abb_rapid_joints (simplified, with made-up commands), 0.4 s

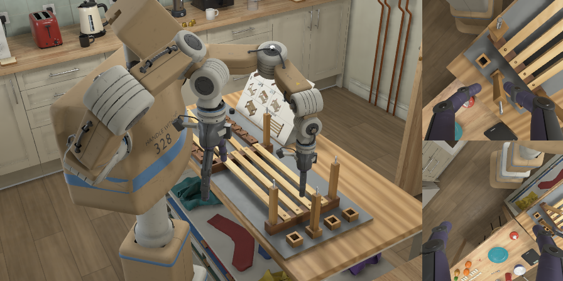R joints 145 28 -100 117 -83 50 88, 284 -201 526, 0 0 -100, 0 100 0, 126, tips 0 -74 146, 0 74 147. L joints 91 17 -110 75 -71 7 65, 441 198 214, -1 -2 -100, -11 99 -1, 35, tips 0 26 146, 0 -26 146. Torso joints 751. Base. Camera 555 -1031 1161, -27 81 -53, 96 29 -5
T_ROB_R: MoveAbsJ [144.8,28.4,-100.0,117.3,-82.9,50.1,87.9], v10, fine, tool0;
T_ROB_R: g_MoveTo 126.1;
T_ROB_R: Set_thumb [0.0,-74.4,146.1];
T_ROB_R: Set_index [0.0,73.7,146.7];
T_ROB_L: MoveAbsJ [91.4,17.0,-110.3,75.2,-70.6,7.2,65.4], v10, fine, tool0;
T_ROB_L: g_MoveTo 34.6;
T_ROB_L: Set_thumb [0.0,25.5,146.4];
T_ROB_L: Set_index [0.0,-25.7,146.1];
Set_torso [750.5];
Set_base [0.0,0.0,0.0];

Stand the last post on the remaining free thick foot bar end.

T_ROB_R: MoveAbsJ [144.9,28.3,-100.0,117.1,-83.0,50.3,87.7], v10, fine, tool0;
T_ROB_R: Set_index [0.0,73.6,146.8];
T_ROB_L: MoveAbsJ [94.7,13.0,-113.3,62.1,-72.1,14.6,88.3], v150, fine, tool0;
T_ROB_L: g_MoveTo 34.8;
T_ROB_L: Set_index [0.0,-25.6,146.3];
Set_torso [749.5];
